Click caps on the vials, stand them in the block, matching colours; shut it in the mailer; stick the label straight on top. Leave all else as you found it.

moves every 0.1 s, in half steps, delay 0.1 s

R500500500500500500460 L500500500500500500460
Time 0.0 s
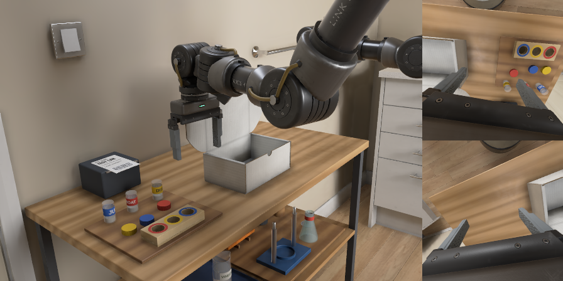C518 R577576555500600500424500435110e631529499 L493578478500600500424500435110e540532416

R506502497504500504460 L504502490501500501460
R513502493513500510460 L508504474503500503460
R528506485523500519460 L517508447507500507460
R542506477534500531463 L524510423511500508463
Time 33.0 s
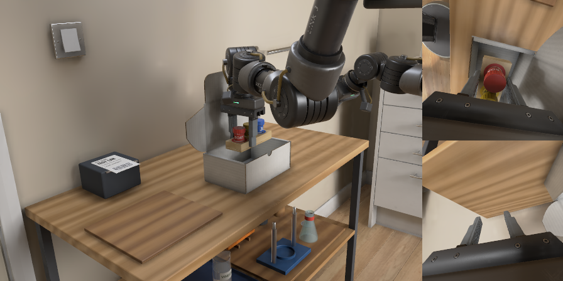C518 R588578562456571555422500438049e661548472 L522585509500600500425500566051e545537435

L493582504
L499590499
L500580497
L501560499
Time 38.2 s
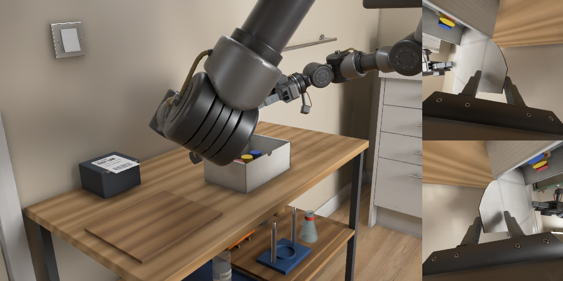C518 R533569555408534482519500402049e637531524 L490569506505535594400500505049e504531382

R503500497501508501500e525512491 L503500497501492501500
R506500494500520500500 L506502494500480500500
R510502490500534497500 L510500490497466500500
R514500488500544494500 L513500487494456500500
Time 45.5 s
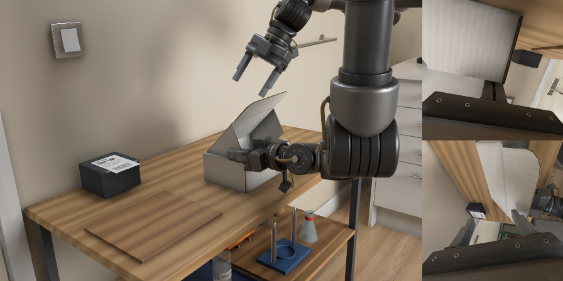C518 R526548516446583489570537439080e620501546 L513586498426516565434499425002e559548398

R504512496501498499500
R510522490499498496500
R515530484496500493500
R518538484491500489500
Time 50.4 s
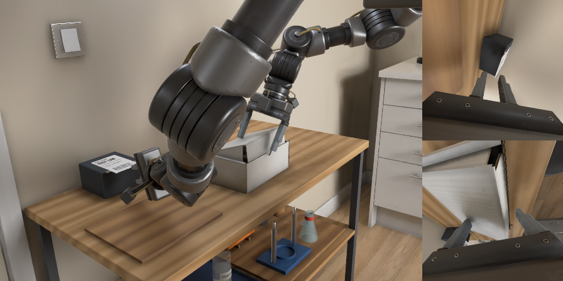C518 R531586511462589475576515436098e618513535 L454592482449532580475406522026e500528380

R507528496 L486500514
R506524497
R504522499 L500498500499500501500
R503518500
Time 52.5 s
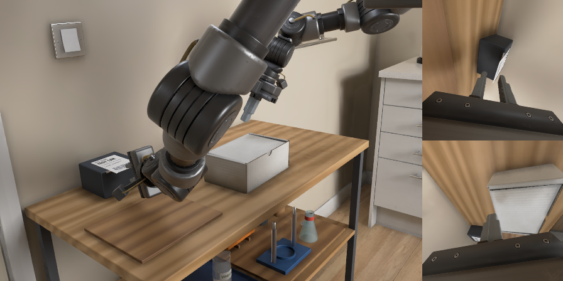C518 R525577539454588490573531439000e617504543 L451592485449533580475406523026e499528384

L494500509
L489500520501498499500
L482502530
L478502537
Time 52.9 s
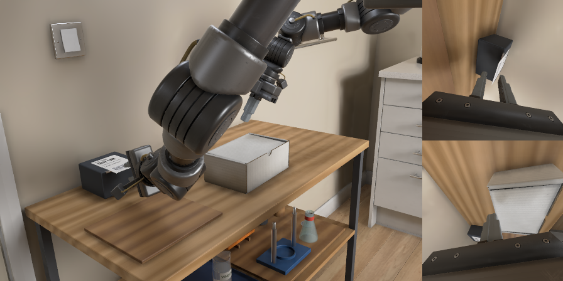C518 R525577539454588490573531439000e617504543 L449592487449533580475406522026e499528386

L478502534
L484498529
L490500513
hold
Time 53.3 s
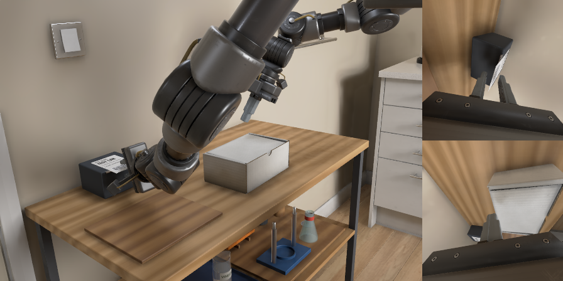C518 R525577539454588490573531439000e618504543 L445592494449533579474406522026e499528394

L500500500
L500500500500500500474
hold
hold
hold
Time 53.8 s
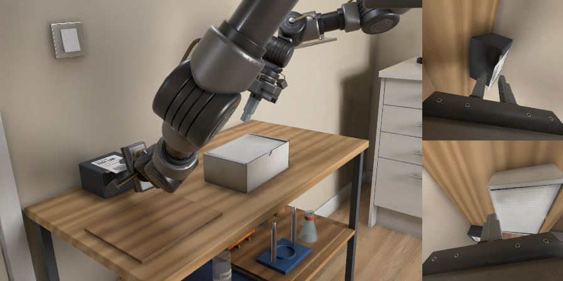C518 R525577539454588490573531439000e617504543 L445592494449533579474406522022e499528395

hold
hold
L504514499
L506500497
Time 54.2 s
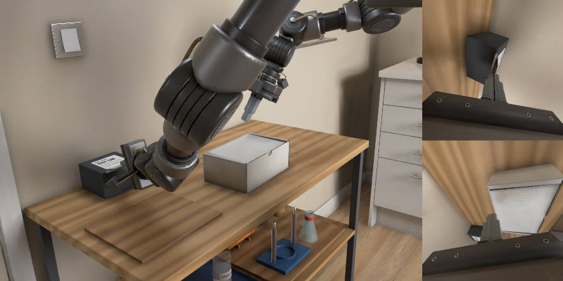C518 R525577539454588490573532439000e617504543 L445590494448530580476405520000e499528395

L508480494
L520450491
L537424491
L562422496
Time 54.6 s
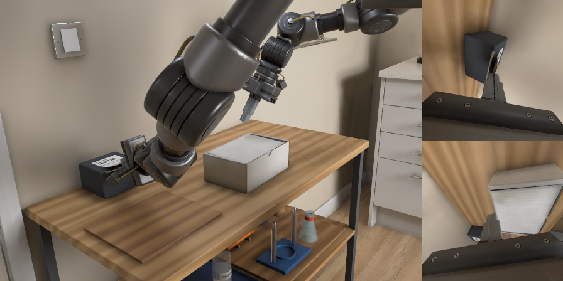C518 R524577540454588490573531439000e617504543 L446587494449533579475406522000e496526390

L586438506
L605460515
L612472522e527522501
L619484529500498500500
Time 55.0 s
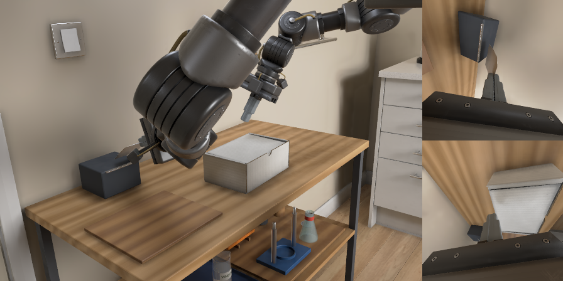C518 R525577539454588490573531439000e617504543 L461574494449533579474406522000e495524381

L619492532
L619498535
L617498538
L617500538500498500500
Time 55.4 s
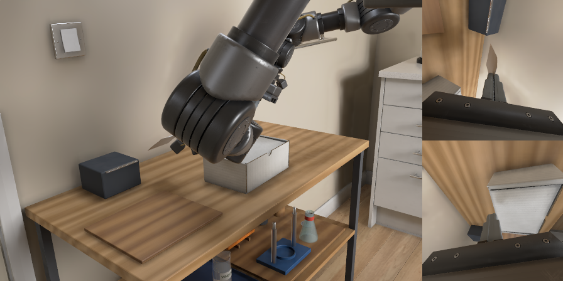C518 R525577539454588490573531439000e617504543 L483572499448533579474406522000e504532385

L618500536e580544550
L618500536500496500500e584540554
L617500535
L618500536
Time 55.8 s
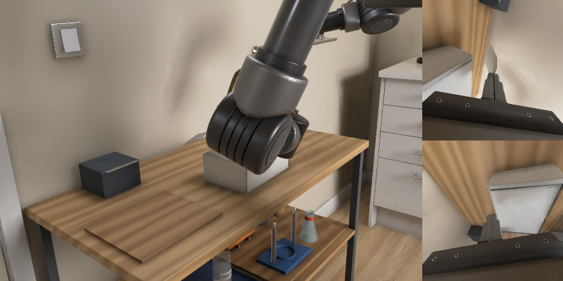C518 R525577539454588490573531439000e617504543 L505572506447533578474406522000e519540394

L612504533501498501500
L597522524
L574542513
L547558501
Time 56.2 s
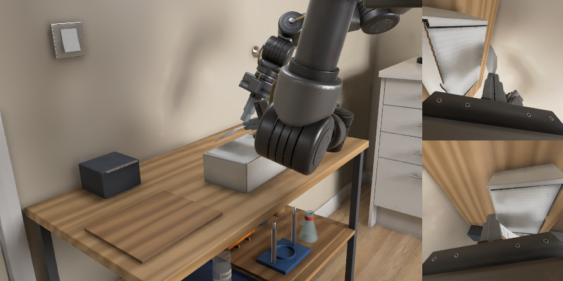C518 R525577539454588490573531439000e617504543 L527573513446533578474406521000e538545404

L528560494
L515554490
L511544491
L506526494
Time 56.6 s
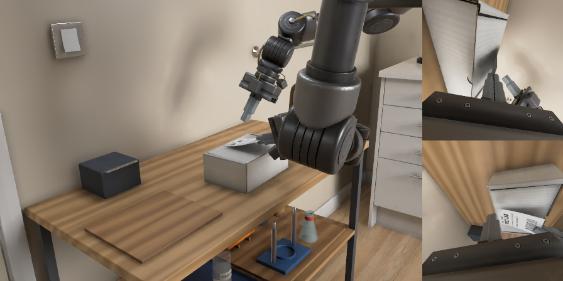C518 R525577539454588490573531439000e617504543 L534584512446532577474406521000e546547405

hold
hold
hold
R493504490
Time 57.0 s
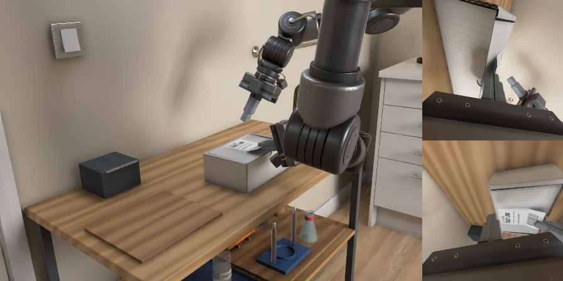C518 R525577539454588490573531439000e617504543 L534587512446532578474406521000e547547405

R483508478
R470514460
R461518448
R457526441
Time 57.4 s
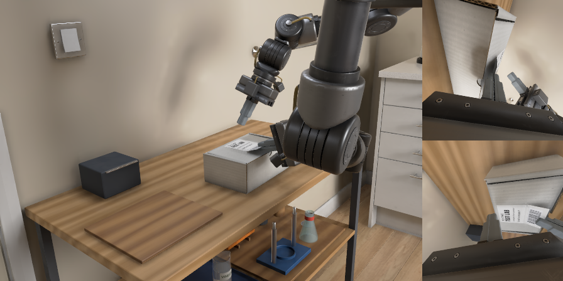C518 R522578536454588490573531439000e615505540 L535587512446533577474406521000e547547405

R461530446
R474534461500498497500
R486534480
R496532496500500500500
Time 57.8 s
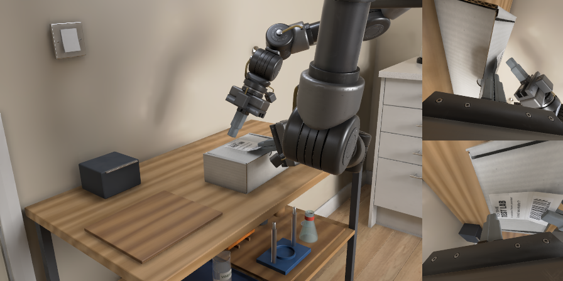C518 R515585525455589489574530440000e607507533 L534587512446533578474406521000e547547405

R500530500
R501520501
R501510501
R504498499
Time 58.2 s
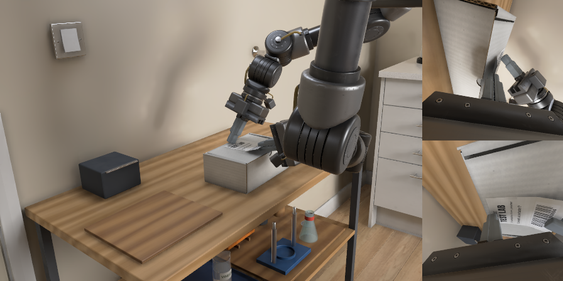C518 R514588525454588489573531440000e605508530 L534587512446532578474406521000e547547405

R507488496
R520486486
R528492477 L501498501500500500512
R526510478 L503496500
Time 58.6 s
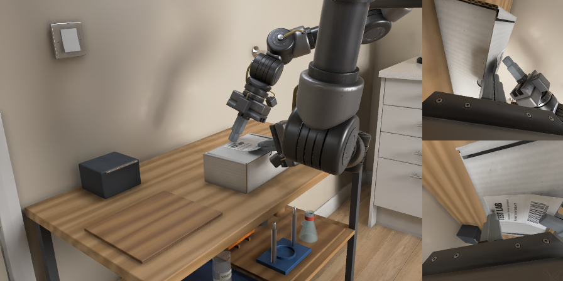C518 R516587524454588490574531440000e607509531 L534587512446533578474406521000e547547405

R513522490 L503492500
R501520499 L500492500e492498503
R500508500 L500490497
R501498499 L508490491
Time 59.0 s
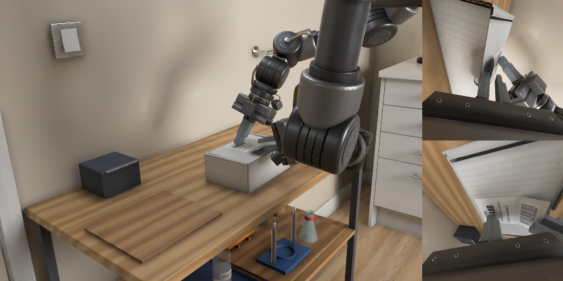C518 R519589521454588489573531440000e611511532 L535586512446533578474406521012e546547405

R506488494 L520492483
R517486486e517500514 L531490471
R528492477 L533486457
R525510480 L517480436
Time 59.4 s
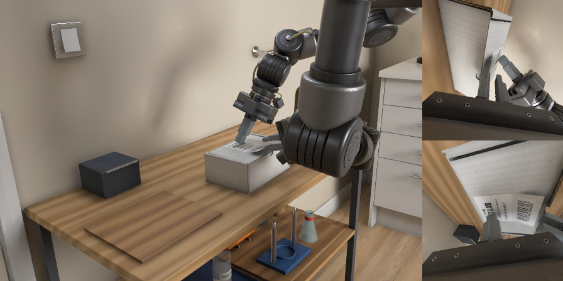C518 R521587520454588489574531440000e612511533 L539584508446533578474406522012e547547403

R513522487 L493474421
R501520499 L472470409
R499508499 L464470407e473492401
R500498497 L462470410e473488404
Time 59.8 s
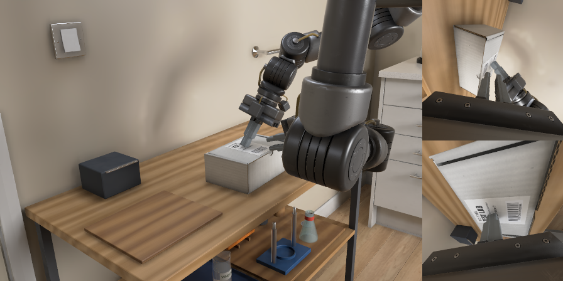C518 R523589518454588490573531440000e615513533 L538579492446533578474406522012e544547390

R504486496 L466472420
R517486486 L473476435e482484432
R526492478 L484484456500500500540e499488446
R525510480 L493492476500498500540
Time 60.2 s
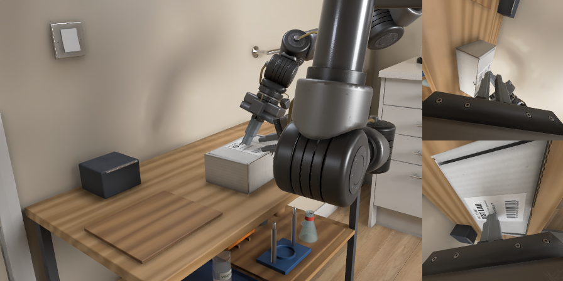C518 R524587517454588490574531440000e617513534 L532574479446533578473406522012e539544374

R514522491 L498496490500498500540
R503520497 L500500500500500500531
hold
R501498499 L497502500500500500500
